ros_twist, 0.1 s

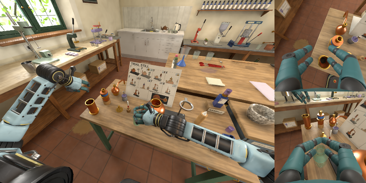R 432 114 162, 37 84 -41, 91 -41 0, 0, tips 19 -2 128, 19 9 128, -19 19 131, -19 -18 130. L 477 482 219, 55 15 -82, 26 -97 0, 40, tips 19 28 131, 19 -28 131, -19 -28 131, -19 28 131. Base. Head 16 41. Camera 134 25 589, 72 21 -66, 27 -96 0

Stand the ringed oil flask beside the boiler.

right_twist: {linear: {x: -0.011, y: -0.090, z: 0.002}, angular: {x: -0.01, y: 0.01, z: -0.09}}
right_gripper: {position: 0.000}
right_thumb: {thumb_x: 0.000, thumb_y: 0.000, thumb_z: 0.000}
right_index: {index_x: 0.000, index_y: 0.000, index_z: 0.000}
right_middle: {middle_x: 0.000, middle_y: 0.000, middle_z: 0.000}
right_ring: {ring_x: 0.000, ring_y: 0.000, ring_z: 0.000}
left_twist: {linear: {x: 0.000, y: 0.000, z: 0.000}, angular: {x: 0.00, y: 0.00, z: 0.00}}
left_gripper: {position: 0.040}
left_thumb: {thumb_x: 0.000, thumb_y: 0.000, thumb_z: 0.000}
left_index: {index_x: 0.000, index_y: 0.000, index_z: 0.000}
left_middle: {middle_x: 0.000, middle_y: 0.000, middle_z: 0.000}
left_ring: {ring_x: 0.000, ring_y: 0.000, ring_z: 0.000}
cmd_vel: {linear: {x: 0.000, y: 0.000}, angular: {z: 0.00}}
head: {pan: 0.00, tilt: 0.00}
